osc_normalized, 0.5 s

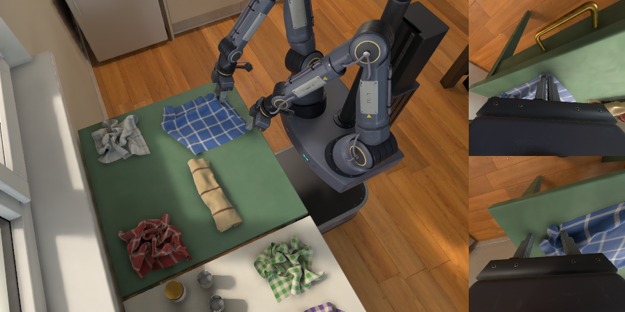R 358 -318 815, 24 -4 -97, 17 98 0, 56. L 323 -123 821, 39 -27 -88, 57 82 0, 3. Base. Camera 651 490 1867, -19 -44 -88, -90 44 -3

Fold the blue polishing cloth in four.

[-0.003, -0.004, 0.065, 0.000, 0.000, 0.000, -0.02, 0.000, 0.000, 0.000, 0.000, 0.000, 0.000, 0.92, 0.000, 0.000, 0.000]
